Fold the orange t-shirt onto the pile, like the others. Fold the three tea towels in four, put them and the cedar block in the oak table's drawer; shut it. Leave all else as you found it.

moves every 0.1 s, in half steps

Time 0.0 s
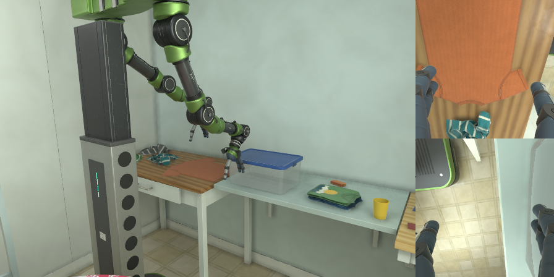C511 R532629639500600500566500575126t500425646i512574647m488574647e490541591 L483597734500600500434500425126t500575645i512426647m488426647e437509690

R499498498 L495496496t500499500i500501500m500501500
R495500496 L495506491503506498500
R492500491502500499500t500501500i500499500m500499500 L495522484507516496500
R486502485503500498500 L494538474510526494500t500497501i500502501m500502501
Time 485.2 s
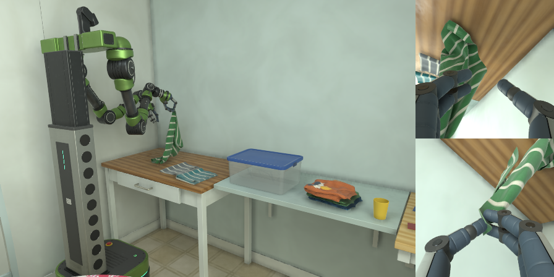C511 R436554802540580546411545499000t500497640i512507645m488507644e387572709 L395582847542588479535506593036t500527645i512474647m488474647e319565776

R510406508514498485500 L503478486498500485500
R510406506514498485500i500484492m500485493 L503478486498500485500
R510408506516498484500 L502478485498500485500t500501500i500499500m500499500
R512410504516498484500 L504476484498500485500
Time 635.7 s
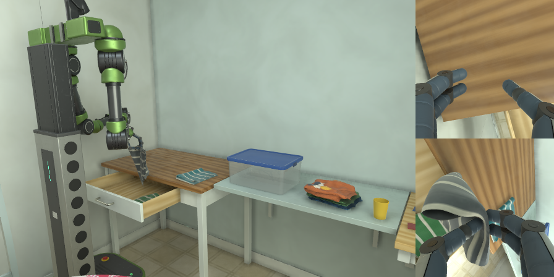C511 R389604707556575534564434539004t500488643i512509644m488510644e387573613 L348622796515594531550520416050t500534646i512467647m488467647e304571711

R444504501497530514500
R447506501495530515500
R447508501495530515500
R448510503495530515500
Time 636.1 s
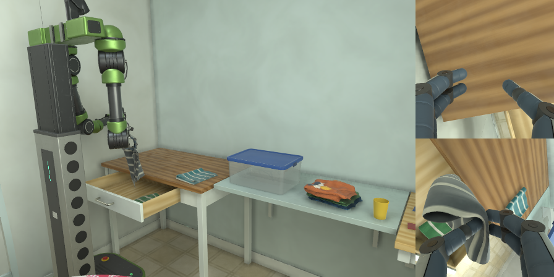C511 R381605708555580523575440529004t500488643i512509644m488510644e386573620 L348622796515594531550520416050t500534646i512467647m488467647e304571711

R449510505497530514500
R452510505497530514500
R453510507497530514500
R454512509495530515500
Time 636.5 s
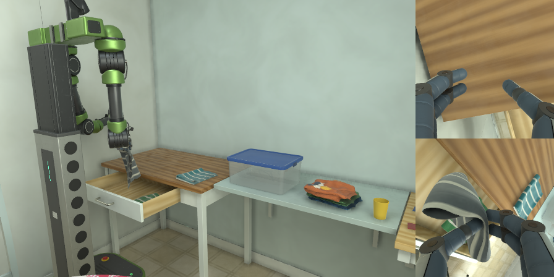C511 R372607709552585511583447517004t500488643i512508644m488510644e384573626 L348622796515594531550520416050t500534646i512467647m488467647e304571711

R456512512498530515500
R457512514499530517500
R458512516501530518500
R458512516501530518500
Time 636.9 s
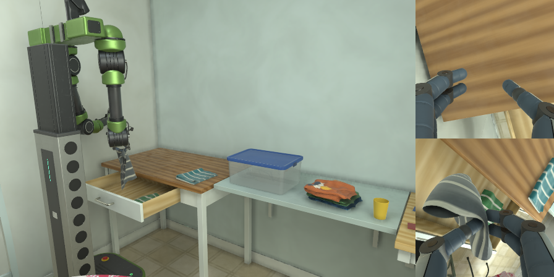C511 R365610711545589502589455503004t500488643i512508644m488510644e382573631 L348622796515594531550520416050t500534646i512467647m488467647e304571711

R458512516504530519500
R459514517504530519500
R461516516504530519500
R462516518504530519500
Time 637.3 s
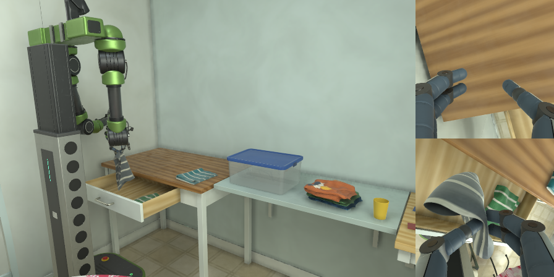C511 R358612714536593496592464486003t500488643i512508644m488510644e381573634 L348622796515594531550520416050t500534646i512467647m488467647e304571711

R460516519504530519500
R461516521506532518500
R461518521505532520500
R463518520505530520500
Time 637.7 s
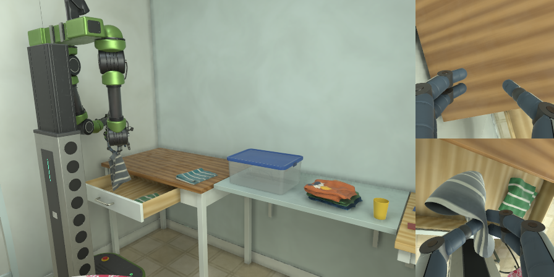C511 R351615718525597493591474469003t500488643i512508644m488510644e381572635 L348622796515594531550520416050t500534646i512467647m488467647e304571711

R464520522505530520500
R462520523509528518500
R462520525510526517500
R462520525510524517500
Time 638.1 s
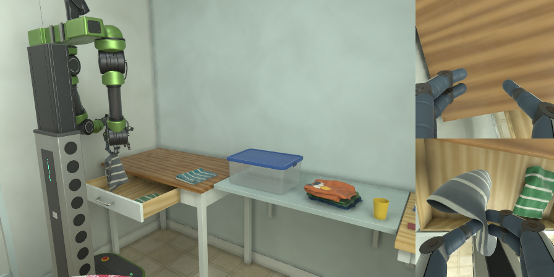C511 R345619722513599493587485454003t500488643i512508643m488510644e380572636 L348622796515594531550520416050t500534646i512467647m488467647e304571711

R462522525510524517500
R462524525510524517500
R463524524512524516500
R474516518510516513500
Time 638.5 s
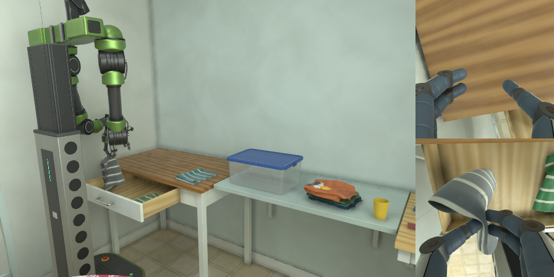C511 R338623726504600497581496442003t500488643i512508643m488510644e380572636 L348622796515594531550520416050t500534646i512467647m488467647e304571711

hold
hold
R499500498501502502500
hold
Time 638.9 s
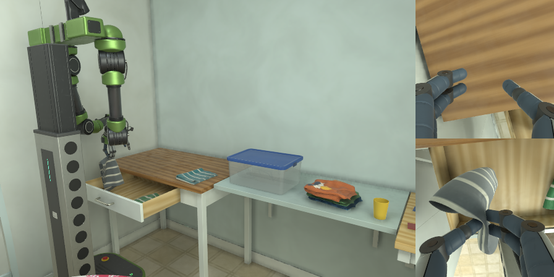C511 R336624728500600500579500439003t500488643i512508643m488510644e380572636 L348622796515594531550520416050t500534646i512467647m488467647e304571711

hold
hold
hold
hold
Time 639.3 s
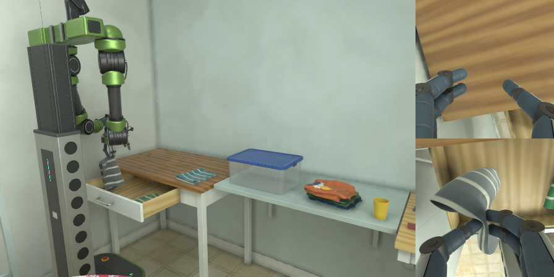C511 R336624728500600500579500438003t500488643i512508643m488510644e380572636 L348622796515594531550520416050t500534646i512467647m488467647e304571711

hold
hold
hold
hold
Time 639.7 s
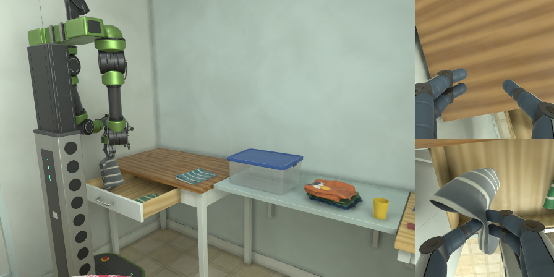C511 R336624728500600500579500438003t500488643i512508643m488510644e380572636 L348622796515594531550520416050t500534646i512467647m488467647e304571711

hold
hold
hold
hold
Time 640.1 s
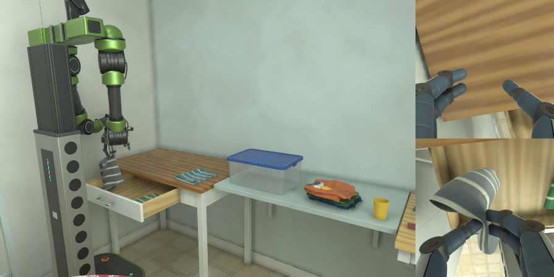C511 R336624728500600500579500438003t500488643i512508643m488510644e380572636 L348622796515594531550520416050t500534646i512467647m488467647e304571711

hold
hold
hold
hold
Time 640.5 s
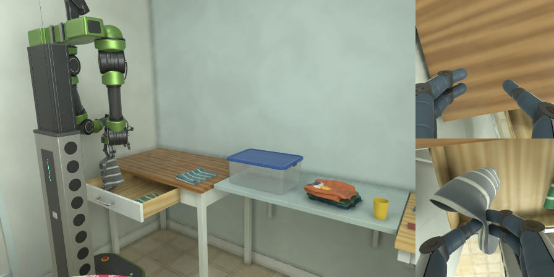C511 R336624728500600500579500438003t500488643i512508643m488510644e380572636 L348622796515594531550520416050t500534646i512467647m488467647e304571711

hold
hold
hold
hold
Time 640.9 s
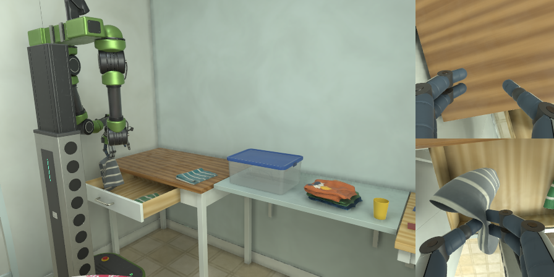C511 R336624728500600500579500438003t500488643i512508643m488510644e380572636 L348622796515594531550520416050t500534646i512467647m488467647e304571711

hold
R483502499
R467504499
R452510498
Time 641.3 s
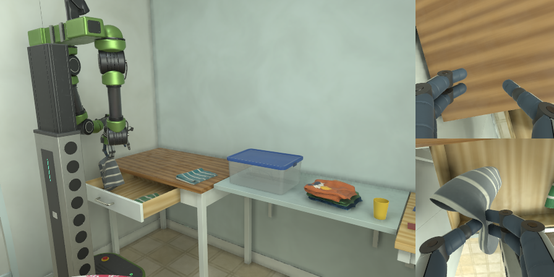C511 R334625728500600500579500438003t500488643i512508643m488510644e379572637 L348622796515594531550520416050t500534646i512467647m488467647e304571711

R454514493
R470524485501500502500
R489532478502500503500
R515542470506500506500
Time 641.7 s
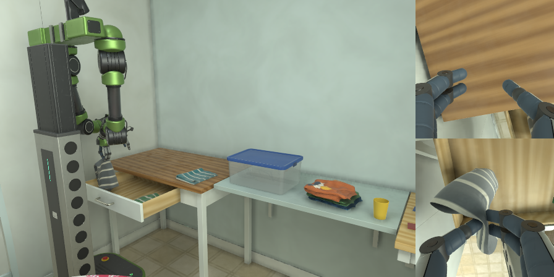C511 R328628727500600500579501438003t500488643i512508643m488510644e378572637 L348622796515594531550520416050t500534646i512467647m488467647e304571711

R532548464507500508500
R547552462508500509500
R555554460508500509500
R560560460508500509500
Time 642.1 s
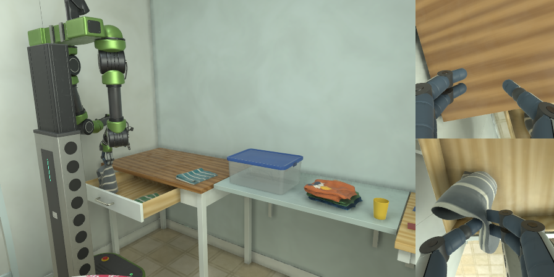C511 R333635722496600503579506438003t500488643i512507643m488510644e383573628 L348622796515594531550520416050t500534646i512467647m488467647e304571711

R562564460508500509500
R565568461508500509500
R565568461508500509500
R564568462508502509500
